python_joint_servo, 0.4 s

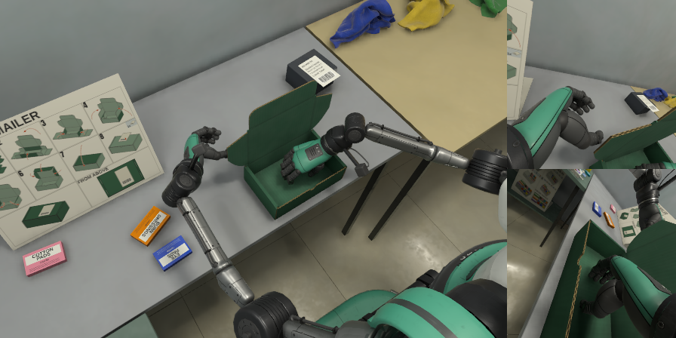R joints 47 18 -50 82 59 -62 -41, 524 27 819, 14 1 -99, 21 98 4, 47, tips 15 16 124, 21 77 125, 4 77 125, -12 78 121, -28 80 109. L joints 44 27 -15 62 85 -54 9, 667 193 930, 5 -87 -50, -100 -6 0, 47, tips 15 -16 124, 21 -77 125, 4 -78 125, -12 -78 121, -27 -80 109. Torso joints 268. Base. Camera 124 456 1777, 44 -29 -85, -52 -85 2
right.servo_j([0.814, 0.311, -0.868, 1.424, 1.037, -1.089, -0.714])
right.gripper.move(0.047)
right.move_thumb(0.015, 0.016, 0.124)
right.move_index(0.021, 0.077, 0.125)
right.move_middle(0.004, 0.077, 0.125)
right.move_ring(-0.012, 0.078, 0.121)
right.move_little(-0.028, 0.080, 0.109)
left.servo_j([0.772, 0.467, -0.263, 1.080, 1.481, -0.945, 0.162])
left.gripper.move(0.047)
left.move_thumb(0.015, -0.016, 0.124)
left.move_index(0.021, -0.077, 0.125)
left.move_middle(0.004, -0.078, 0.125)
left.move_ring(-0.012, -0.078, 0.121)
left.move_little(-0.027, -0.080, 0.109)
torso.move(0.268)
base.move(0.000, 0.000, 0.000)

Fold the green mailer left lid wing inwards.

right.servo_j([0.796, 0.303, -0.865, 1.379, 1.062, -1.051, -0.769])
right.gripper.move(0.032)
right.move_thumb(0.015, 0.022, 0.125)
right.move_ring(-0.012, 0.079, 0.121)
right.move_little(-0.027, 0.081, 0.109)
left.servo_j([0.609, 0.550, -0.221, 1.324, 1.488, -0.952, 0.259])
left.move_thumb(0.015, -0.015, 0.124)
left.move_index(0.021, -0.078, 0.125)
left.move_ring(-0.012, -0.079, 0.121)
torso.move(0.267)
